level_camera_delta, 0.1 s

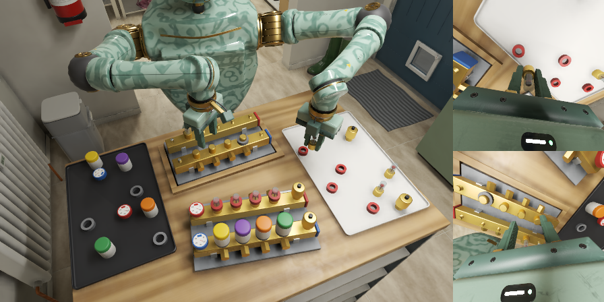R -79 620 557, 0 100 0, -53 0 -85, 46. L 223 685 575, 0 100 -1, 80 -1 -60, 24. Base. Camera 767, -3 78 63, 100 4 0

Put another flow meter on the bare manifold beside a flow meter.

R447504470500498500500 L438490515501474501477 B500500500
